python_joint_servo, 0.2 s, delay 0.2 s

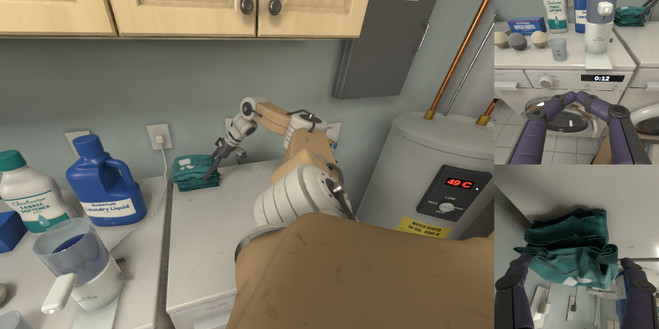R joints 131 97 -119 66 -66 13 -41, 368 -698 80, 61 4 -79, -19 98 -10, 126, tips 0 -73 146, 0 73 147. L joints 7 26 -28 138 -46 -43 142, 338 31 61, 54 -73 -41, -81 -59 0, 0, tips 0 7 145, 0 -7 146. Torso joints 458. Base. Head -75 32. Camera 46 -89 500, 23 -82 -52, -96 -27 0
right.servo_j([2.291, 1.690, -2.075, 1.158, -1.144, 0.219, -0.710])
right.gripper.move(0.126)
right.move_thumb(0.000, -0.073, 0.146)
right.move_index(0.000, 0.073, 0.147)
left.servo_j([0.125, 0.458, -0.485, 2.402, -0.810, -0.750, 2.475])
left.gripper.move(0.000)
left.move_thumb(0.000, 0.007, 0.145)
left.move_index(0.000, -0.007, 0.146)
torso.move(0.458)
base.move(0.000, 0.000, 0.000)
head.move(-1.302, 0.550)

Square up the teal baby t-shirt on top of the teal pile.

right.servo_j([2.279, 1.668, -2.092, 1.118, -1.140, 0.262, -0.710])
left.move_thumb(0.000, 0.004, 0.144)
left.move_index(0.000, -0.004, 0.145)
